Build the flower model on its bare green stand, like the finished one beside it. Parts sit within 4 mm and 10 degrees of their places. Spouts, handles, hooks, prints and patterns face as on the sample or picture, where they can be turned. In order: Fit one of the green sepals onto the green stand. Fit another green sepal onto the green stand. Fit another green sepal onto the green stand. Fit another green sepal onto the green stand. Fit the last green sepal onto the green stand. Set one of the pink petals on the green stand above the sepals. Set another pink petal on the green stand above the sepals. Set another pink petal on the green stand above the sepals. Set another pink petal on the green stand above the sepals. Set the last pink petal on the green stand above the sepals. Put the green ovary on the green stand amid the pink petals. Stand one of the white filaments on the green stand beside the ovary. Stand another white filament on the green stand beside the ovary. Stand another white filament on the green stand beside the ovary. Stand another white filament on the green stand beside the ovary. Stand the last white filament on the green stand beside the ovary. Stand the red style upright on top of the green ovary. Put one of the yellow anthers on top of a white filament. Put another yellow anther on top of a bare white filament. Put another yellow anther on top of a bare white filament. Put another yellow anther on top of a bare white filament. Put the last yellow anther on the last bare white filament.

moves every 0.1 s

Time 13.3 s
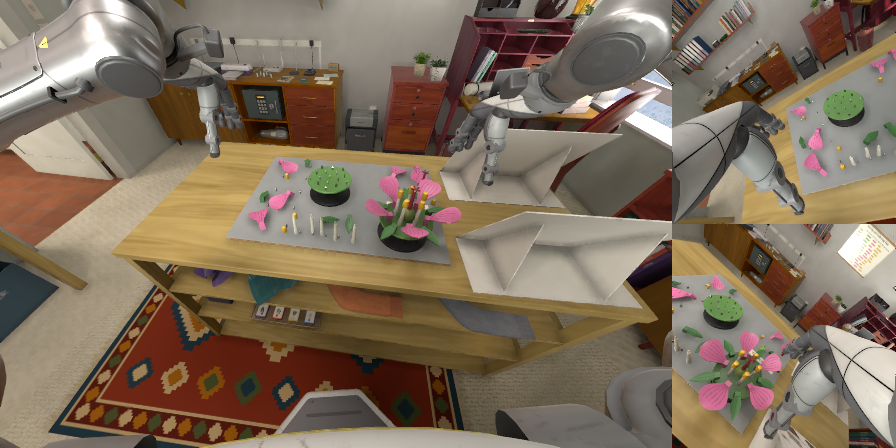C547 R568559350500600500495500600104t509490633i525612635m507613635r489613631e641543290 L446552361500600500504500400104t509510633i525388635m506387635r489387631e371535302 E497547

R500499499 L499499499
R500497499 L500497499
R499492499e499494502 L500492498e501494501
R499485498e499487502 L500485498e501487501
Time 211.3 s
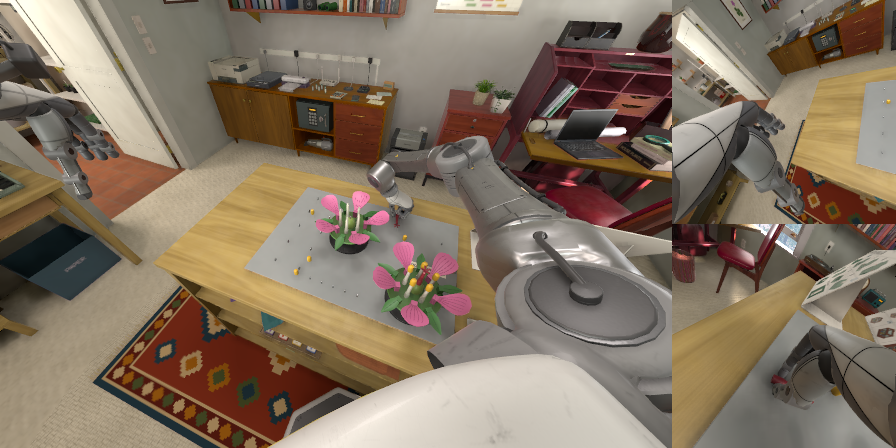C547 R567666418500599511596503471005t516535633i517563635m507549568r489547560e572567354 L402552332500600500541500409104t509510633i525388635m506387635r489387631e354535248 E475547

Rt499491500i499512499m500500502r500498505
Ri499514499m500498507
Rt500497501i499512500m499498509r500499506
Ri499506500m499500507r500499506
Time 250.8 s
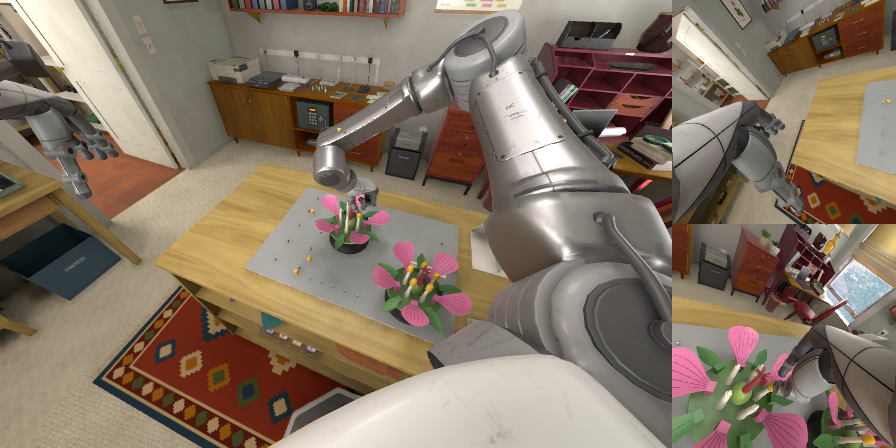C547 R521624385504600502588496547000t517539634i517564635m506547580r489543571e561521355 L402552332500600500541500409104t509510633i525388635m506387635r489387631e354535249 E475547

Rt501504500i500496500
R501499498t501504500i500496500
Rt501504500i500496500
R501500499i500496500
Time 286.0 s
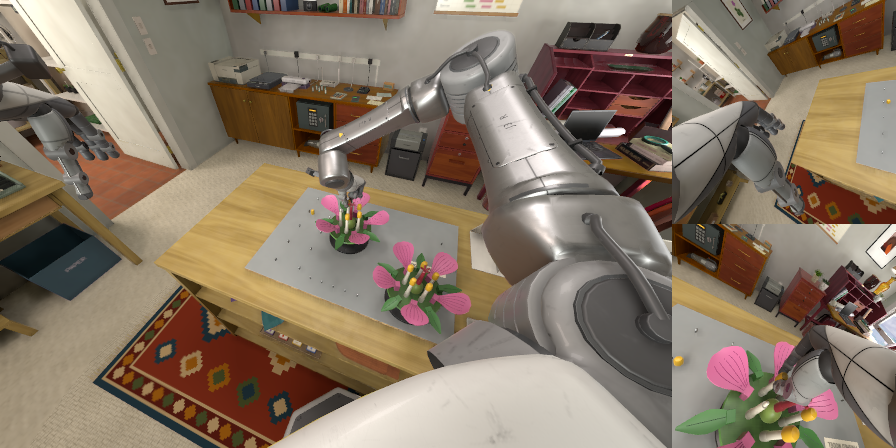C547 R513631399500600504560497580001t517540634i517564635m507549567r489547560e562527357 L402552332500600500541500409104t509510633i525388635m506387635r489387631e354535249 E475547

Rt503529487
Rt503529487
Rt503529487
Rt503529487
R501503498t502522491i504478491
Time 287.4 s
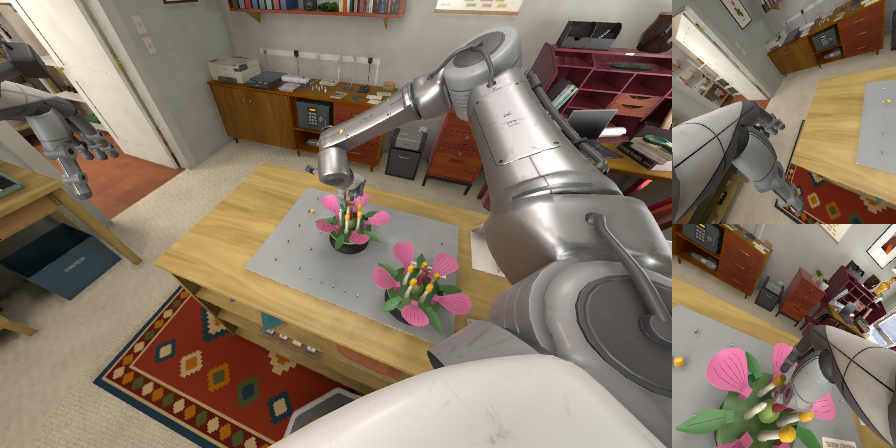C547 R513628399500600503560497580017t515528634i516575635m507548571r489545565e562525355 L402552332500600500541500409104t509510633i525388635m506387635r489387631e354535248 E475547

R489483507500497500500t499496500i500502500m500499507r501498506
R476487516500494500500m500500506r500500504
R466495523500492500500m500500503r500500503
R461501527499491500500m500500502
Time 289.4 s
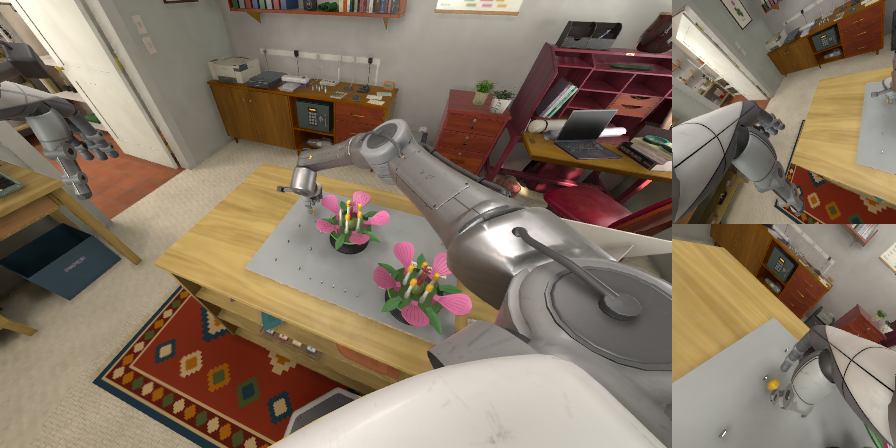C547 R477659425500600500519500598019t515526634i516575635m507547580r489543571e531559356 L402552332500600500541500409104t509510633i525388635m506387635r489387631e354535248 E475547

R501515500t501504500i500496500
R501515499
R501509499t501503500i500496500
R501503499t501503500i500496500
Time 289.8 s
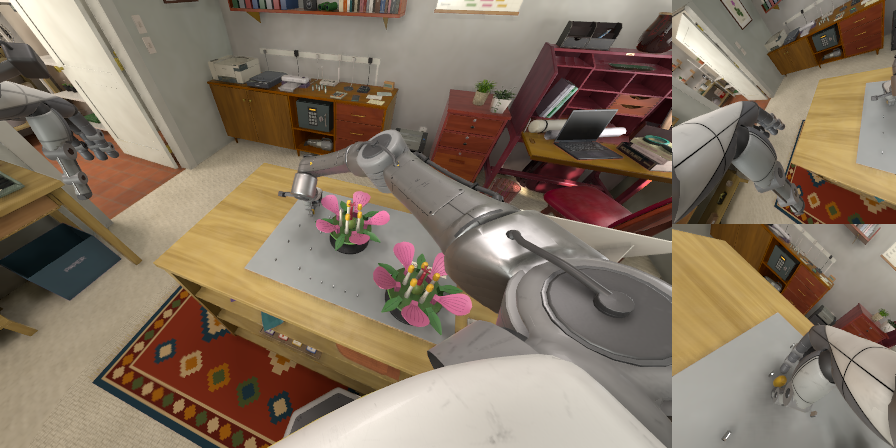C547 R477665425500600500519500598013t515530634i517571635m507547580r489543571e530564355 L402552332500600500541500409104t509510633i525388635m506387635r489387631e354535248 E475547

R502500498i500496500
Rt500503500i500495500
Rt500503500i500495500
Rt500503500i500495500
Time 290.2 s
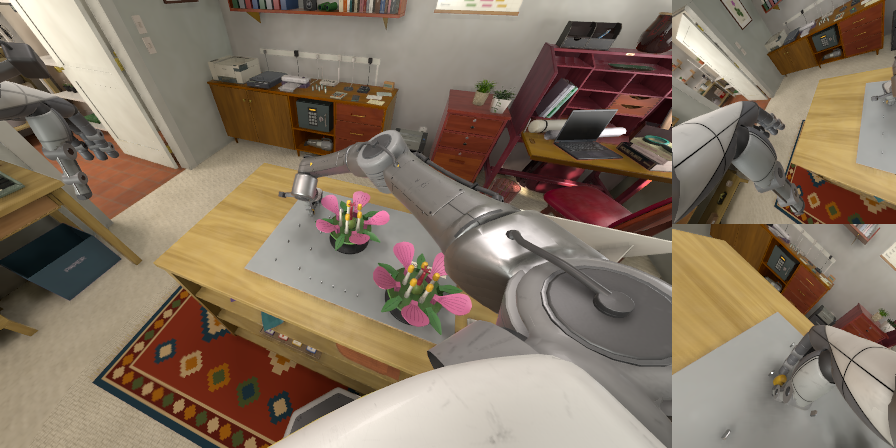C547 R477665425500600500519500598006t516533634i517565636m507547580r489543571e530564355 L402552332500600500541500409104t509510633i525388635m506387635r489387631e354535248 E475547

Rt500503500i500495500
Rt501503500i501495500
Rt500504499i501494498
R501498499t501516495i503484493m500500497r500500498
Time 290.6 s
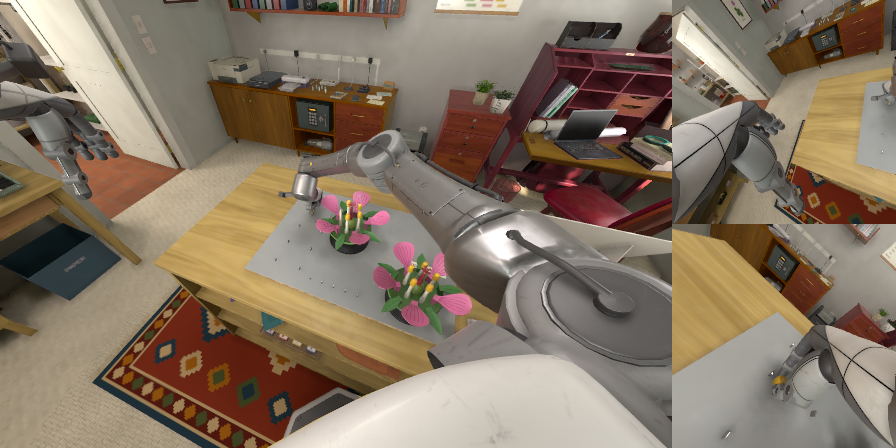C547 R477665425500600500519500598004t516534634i517562635m507547580r489543571e530564355 L402552332500600500541500409104t509510633i525388635m506387635r489387631e354535248 E475547

R501494499t503527489i505474487r500500497
R501483498t503530487i505473486m500500496r500500497
R502471498t503530488i505473487m500500497r500500497
R503459496500501500500t503529488m500500497r500500497
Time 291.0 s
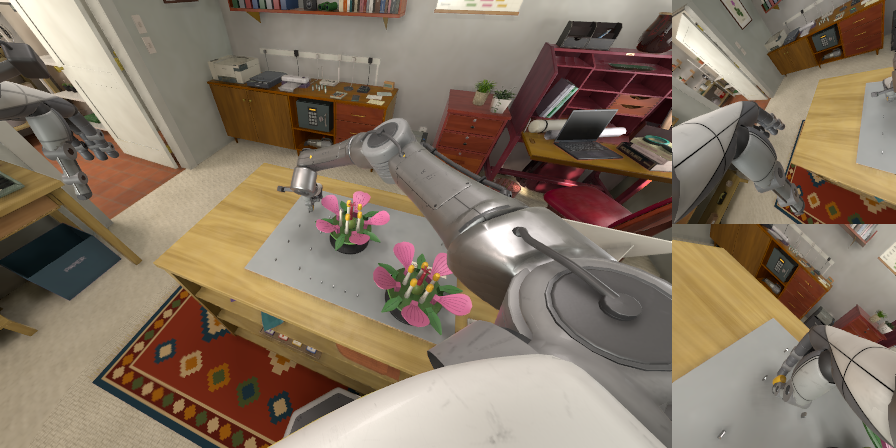C547 R477656424500600500519500598002t516536634i518561635m507548576r489544567e532559356 L402552332500600500541500409104t509510633i525388635m506387635r489387631e354535248 E475547

R506451493t503529488m500500497r500500497
R510449488t503529488i505472486m500500497r500501497
R514451484500501500500t503528488m500500497r500501497e521459502
R519455479t503529488m500500497r500501497e523460500
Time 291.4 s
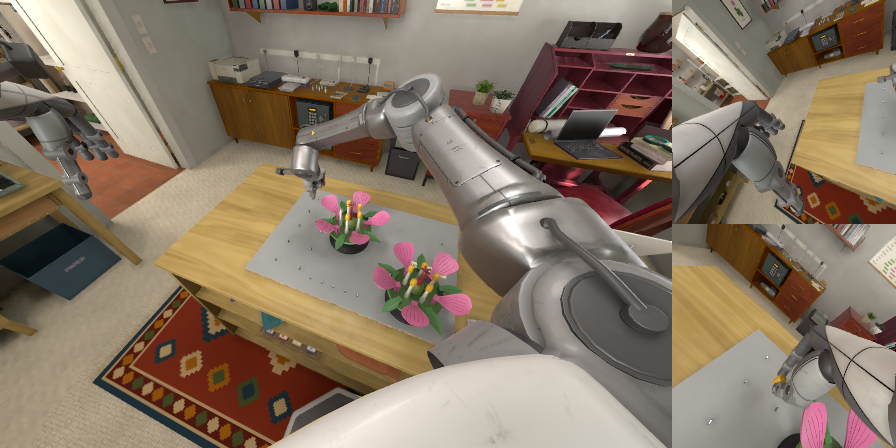C547 R482636419500600501520499598002t516536634i517561635m507548572r489545563e541541358 L402552332500600500541500409104t509510633i525388635m506387635r489387631e354535248 E475547

R524461473t503529488m500500497
R529468468t503529488m500500497r500501498
R532475465499501500500t503529488m500501497
R534481462t503529488r499502499
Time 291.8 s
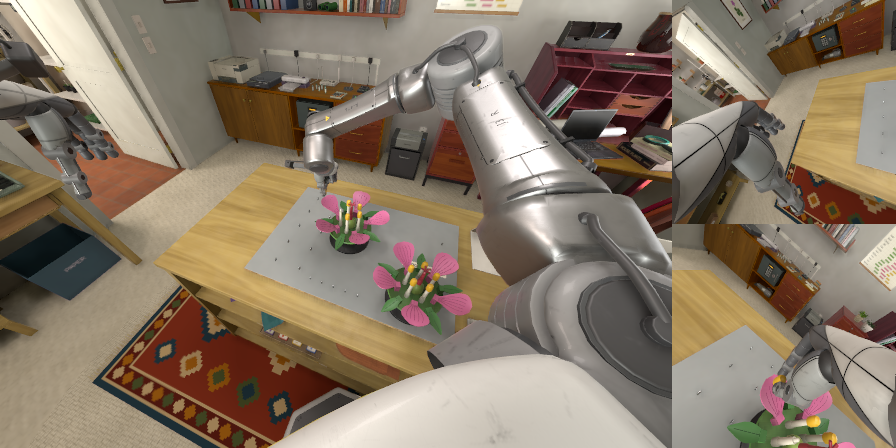C547 R493623406499600502521498598002t516536634i517561635m507549568r489546560e555525356 L402552332500600500541500409104t509510633i525388635m506387635r489387631e354535248 E475547

R534486461t503529488
R531495465499501499500t503529488
R526503471t503529488
R517511481t503529488
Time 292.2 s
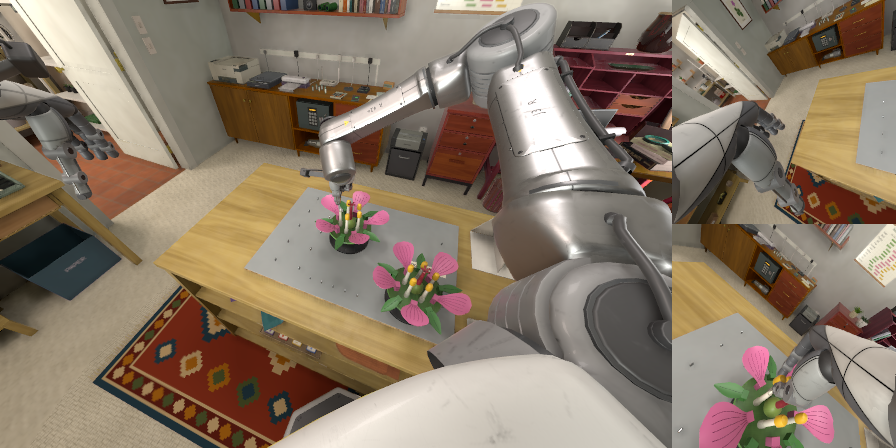C547 R505622393499600502522498598002t516536634i517561635m507549568r488547560e568519353 L402552332500600500541500409104t509510633i525388635m506387635r489387631e354535249 E475547

R508514491t503529488
R502510497t503529488
Rt503529488
Rt503529488
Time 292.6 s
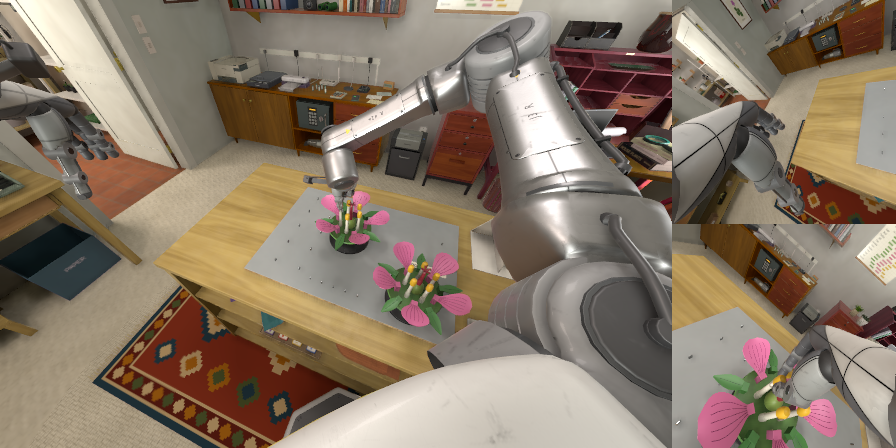C547 R506625391500600501522499598002t516536634i517561635m507549568r488547560e568521353 L402552332500600500541500409104t509510633i525388635m506387635r489387631e354535248 E475547

R501499498t503529488
Rt503529488
Rt503529488
R500500500t503529488
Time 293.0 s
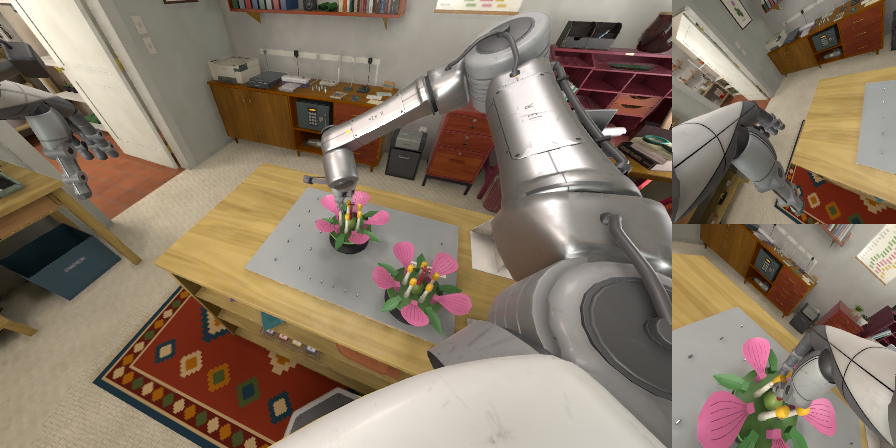C547 R506625391500600501522499598002t516536634i517561635m507549568r488547560e568521354 L402552332500600500541500409104t509510633i525388635m506387635r489387631e354535249 E475547

R500503501t503529488e493502502
R500504502t503529488
R501502501t503529488
R501502499t503529488
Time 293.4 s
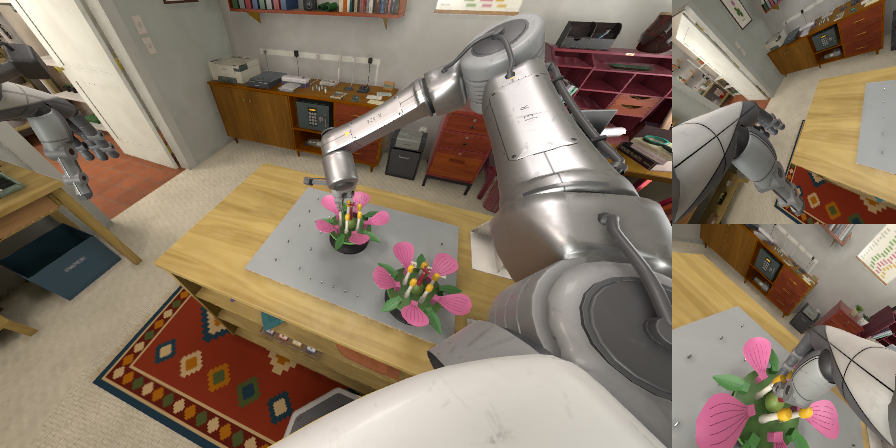C547 R506627392500600501522499598002t516536634i517561635m507549568r488547560e567522354 L402552332500600500541500409104t509510633i525388635m506387635r489387631e354535248 E475547

R501504498t503529488
R500504498t503529488
Rt503529488
Rt503529488
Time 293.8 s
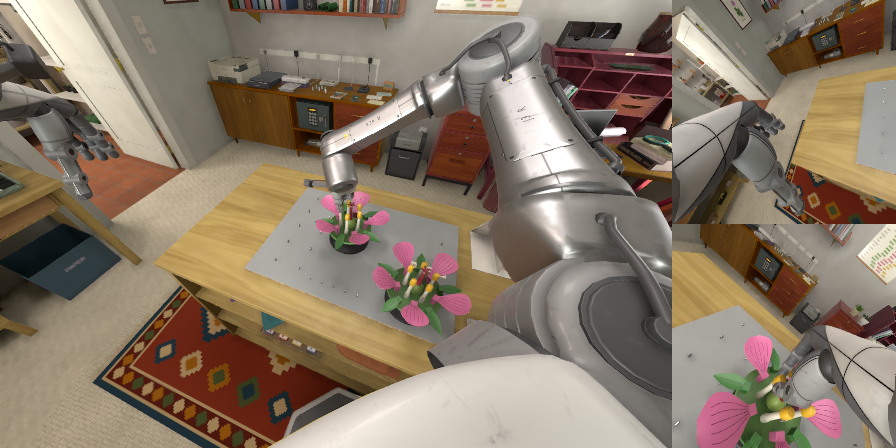C547 R506629392500600501522499598002t516536634i517561635m507549568r488547560e567522354 L402552332500600500541500409104t509510633i525388635m506387635r489387631e354535248 E475547

R501500499t503529488
Rt503529488
R501501499t503529488
R502503498498500501500t503529488
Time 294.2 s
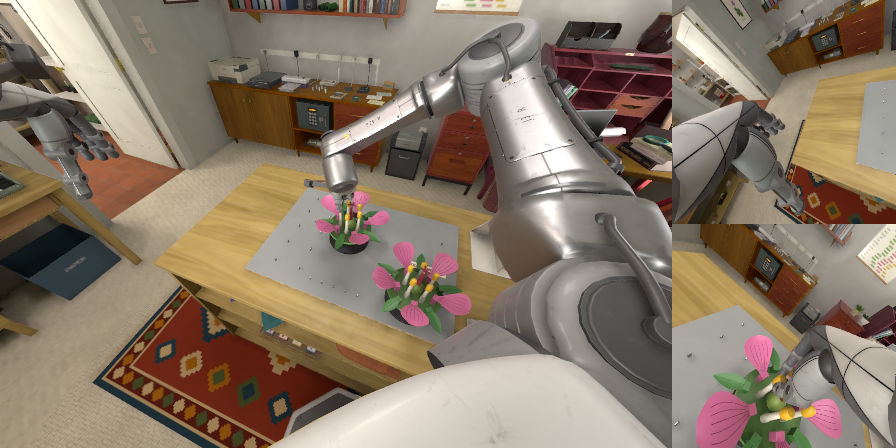C547 R506629392500600501522499598002t516536634i517561635m507549568r488547560e567523354 L402552332500600500541500409104t509510633i525388635m506387635r489387631e354535248 E475547

R503506497t503529488
R503509498t503529488
R502510498t503529488i505473487
R502509499t503529488
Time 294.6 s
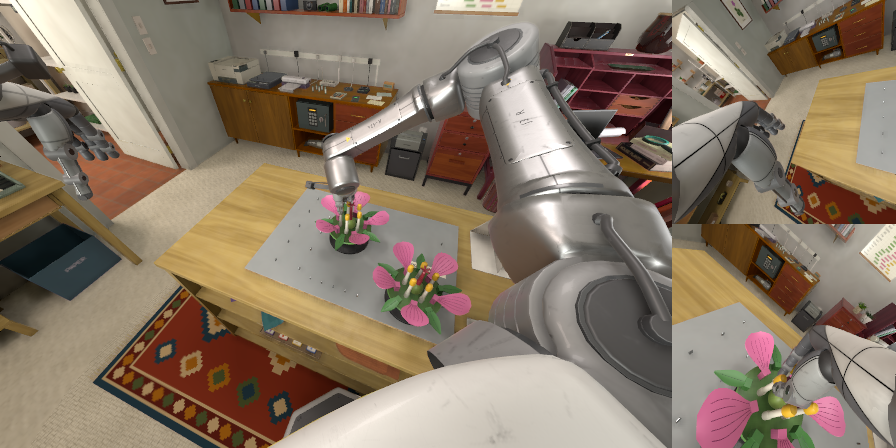C547 R506631392499600499522501598002t516537633i518561635m507549568r488547560e567524355 L402552332500600500541500409104t509510633i525388635m506387635r489387631e354535249 E475547

R502509499499500500500t503528488i505472487
Rt503528489i505471486
R502507500t503527489
R501504499t503527489
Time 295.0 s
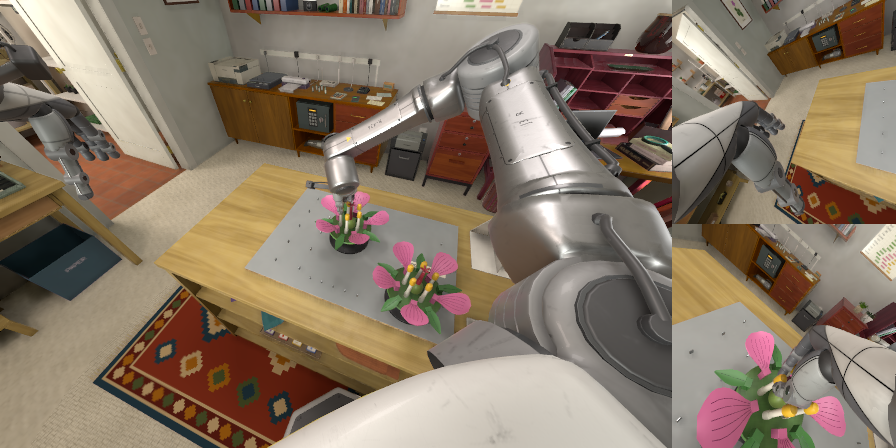C547 R506631393499600499522501598002t516537633i517561635m507549567r488547560e567525355 L401552332500600500541500409104t509510633i525388635m506387635r489387631e354535249 E475547

R501503499t503527489
R501503499t503527489
Rt503528489
Rt503528489
Rt503528489
R501502499t501514495i502485494
R501500499t500501500i500500501
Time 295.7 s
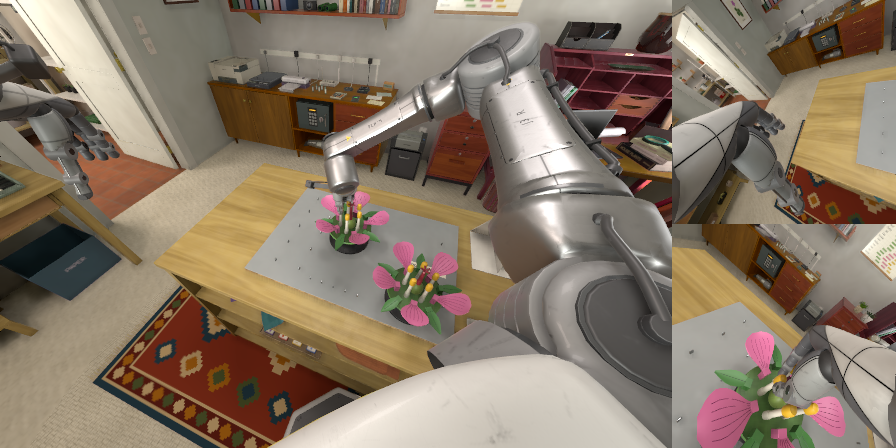C547 R506631392499600499522502598002t516537633i517562635m507549567r488547560e567524355 L402552332500600500541500409104t509510633i525388635m506387635r489387631e354535249 E475547

R501499499t500499500i500501500
hold
Rt500500499i500500499
R501499499i500501500
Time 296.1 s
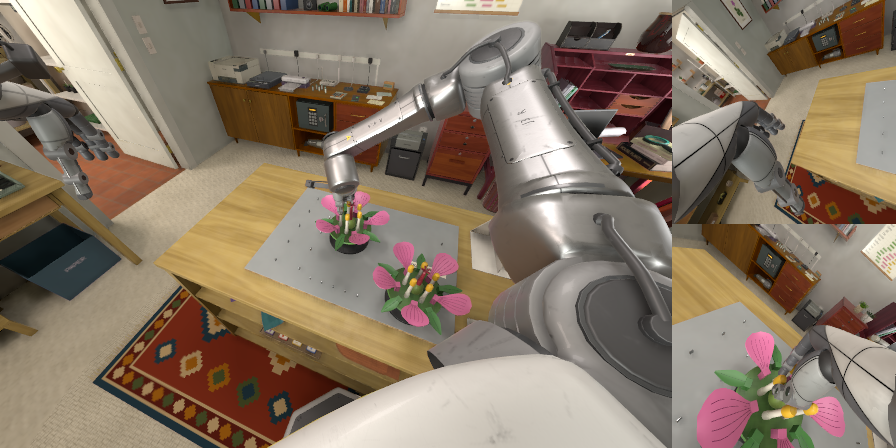C547 R506631392499600498522502598006t516534633i517564635m507549567r488547560e568524354 L402552332500600500541500409104t509510633i525388635m506387635r489387631e354535248 E475547

R501497499t499496500i499505500m500500501
R501495499t499491501i499511500m500500502r500498505
R500489499t498488501i499513500m500498507r500499505
R500482499t499492500i500510500m500499505r501499506
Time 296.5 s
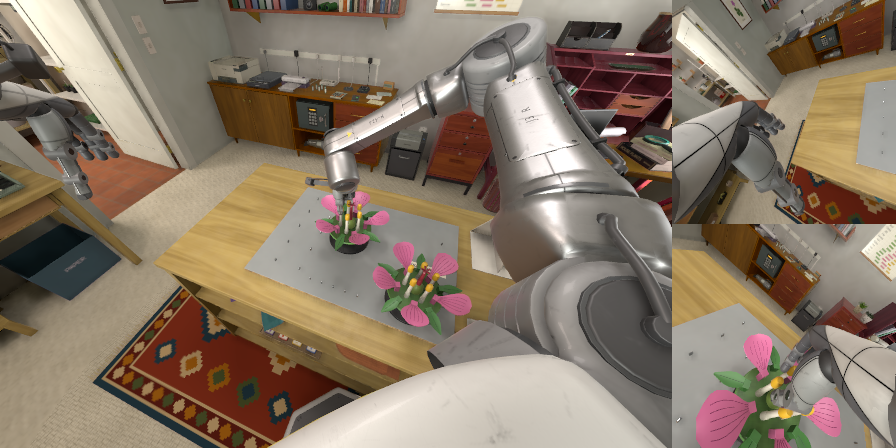C547 R506627392499600498522502598021t514524634i516576635m507547572r489546565e568523354 L402552332500600500541500409104t509510633i525388635m506387635r489387631e354535248 E475547

R500472498m499499508r501499505
R501462496m499500506r500499505
R500455492m500500505r500498504
R500454485r500499502e509474488
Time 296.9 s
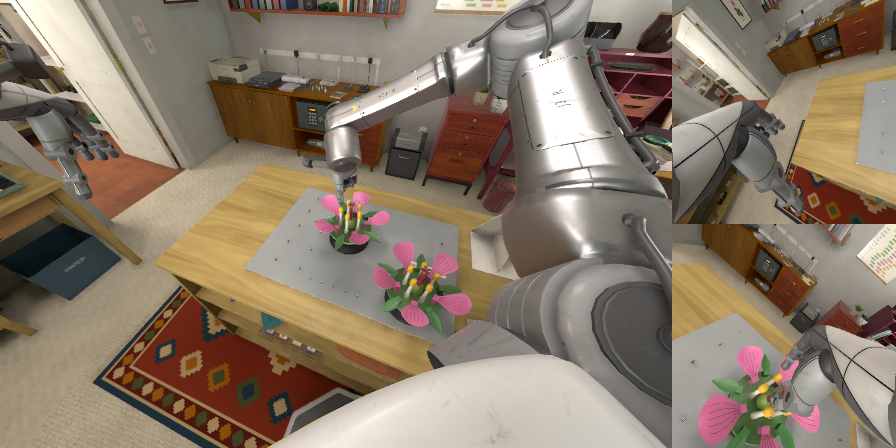C547 R506611390499600499522501598024t514522634i517579635m507547579r489544571e573514350 L402552332500600500541500409104t509510633i525388635m506387635r489387631e354535248 E475547

R500458476
R501464467
R501471461
R500480458
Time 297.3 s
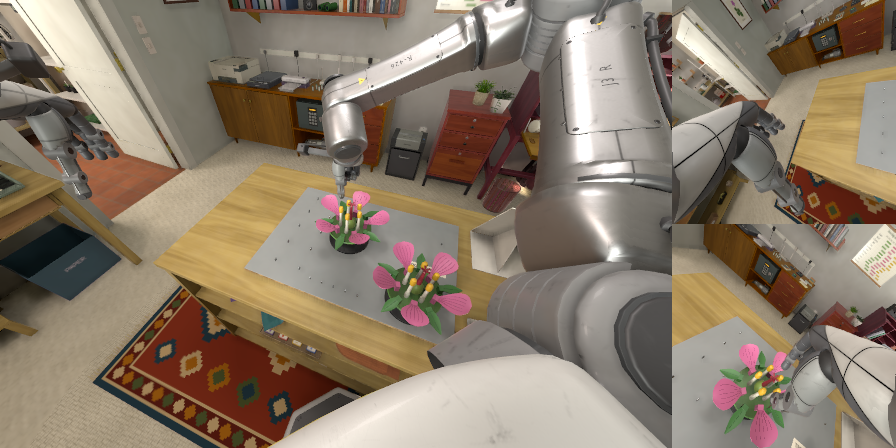C547 R506597376499600499522501598025t514522634i517579635m507547580r489543571e577504345 L402552332500600500541500409104t509510633i525388635m506387635r489387631e354535249 E475547

R500487461
R500492468
R501496479
hold
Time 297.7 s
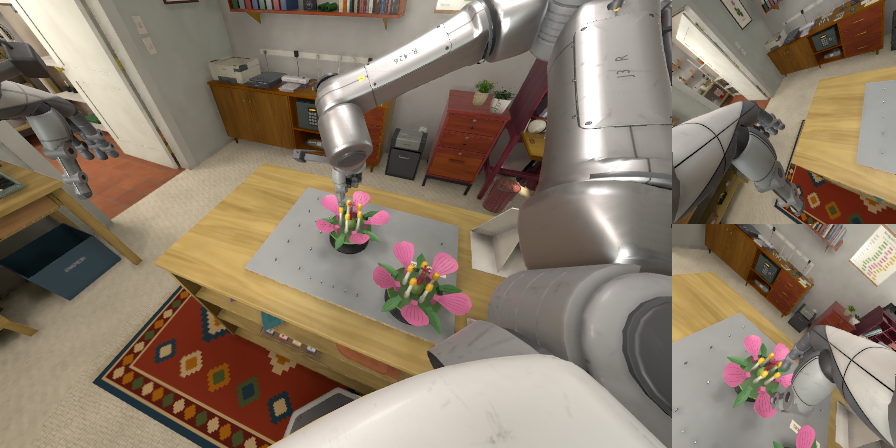C547 R506594365499600499522501598025t514522634i517579635m507547580r489543571e578501343 L402552332500600500541500409104t509510633i525388635m506387635r489387631e354535249 E475547

R501500497
hold
hold
hold
R500499499e496498500
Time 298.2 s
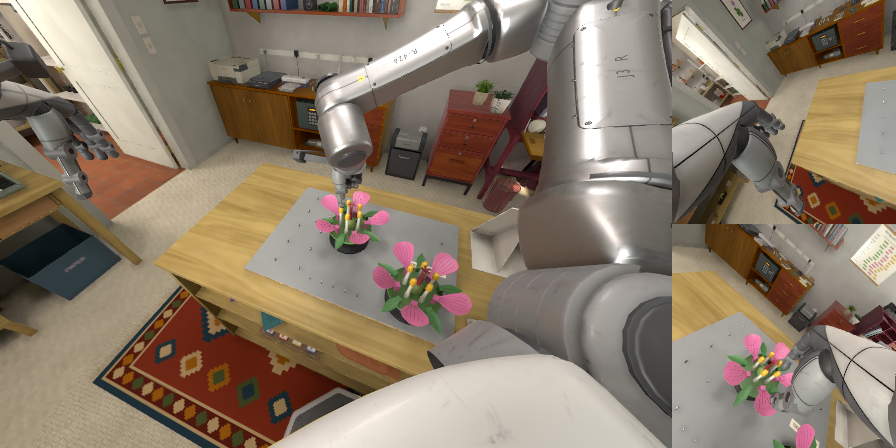C547 R506594364499600498522502598025t514522634i517579635m507547580r489543571e577501343 L402552332500600500541500409104t509510633i525388635m506387635r489387631e354535249 E475547

hold
R500500498
hold
R500499499
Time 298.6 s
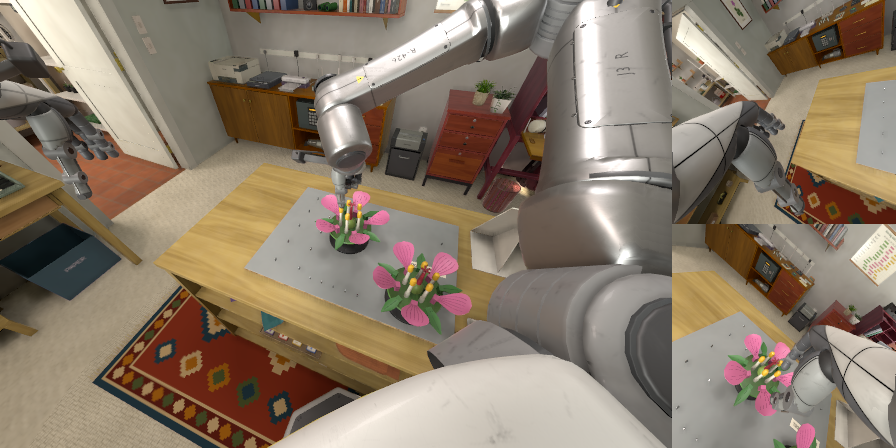C547 R506594364499600498522502598025t514522634i517579635m507547580r489543571e577500343 L402552332500600500541500409104t509510633i525388635m506387635r489387631e354535249 E475547

hold
hold
hold
hold
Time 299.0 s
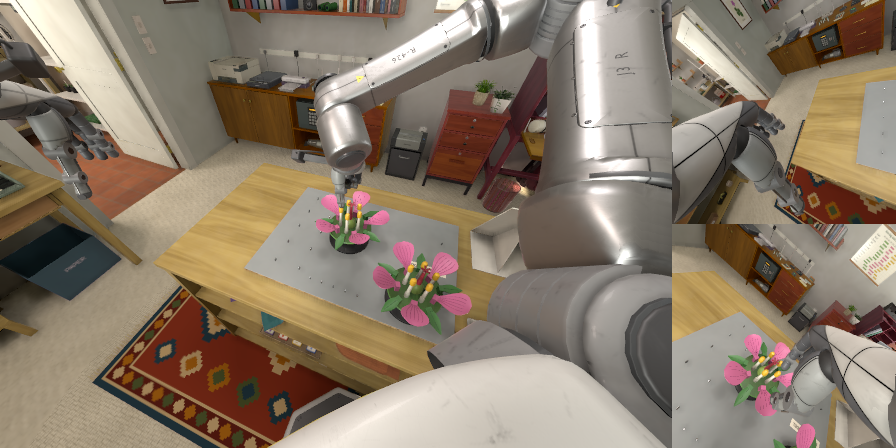C547 R506594364499600498522502598025t514522634i517579635m507547580r489543571e577500343 L402552332500600500541500409104t509510633i525388635m506387635r489387631e354535249 E475547

hold
hold
hold
hold
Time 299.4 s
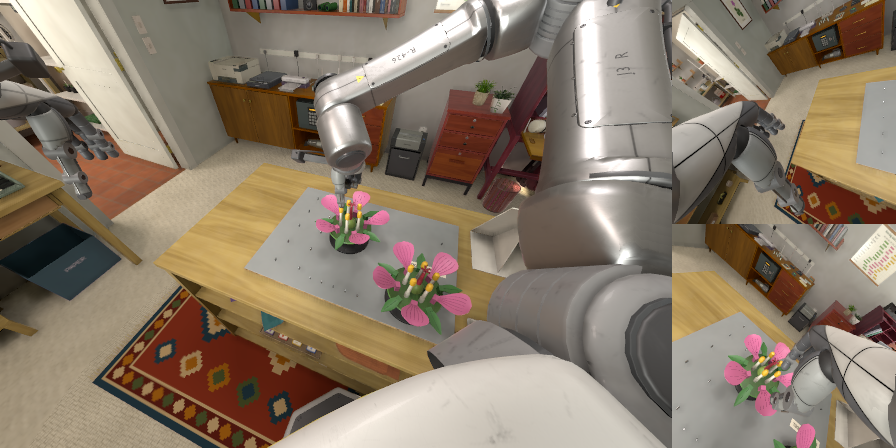C547 R506594364499600498522502598025t514522634i517579635m507547580r489543571e577500343 L402552332500600500541500409104t509510633i525388635m506387635r489387631e354535249 E475547

done
